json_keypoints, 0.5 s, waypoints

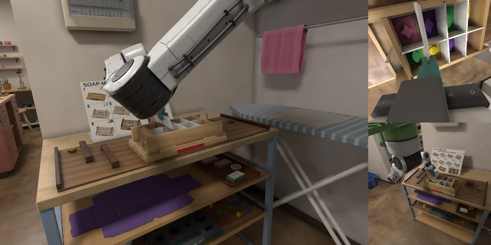R 734 86 982, 3 -34 -94, -1 -94 34, 3. Base. Camera 25 407 1162, 83 -49 -26, -52 -86 -5
{"arm": {"points": [730.1, 127.8, 1094.6, 734.3, 97.3, 978.1, 734.1, 75.7, 986.0]}, "base": [0.0, 0.0, 0.000]}

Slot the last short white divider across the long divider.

{"arm": {"points": [728.3, 127.4, 1085.7, 732.6, 95.9, 969.6, 732.4, 77.1, 976.4]}, "base": [0.0, 0.1, 0.000]}
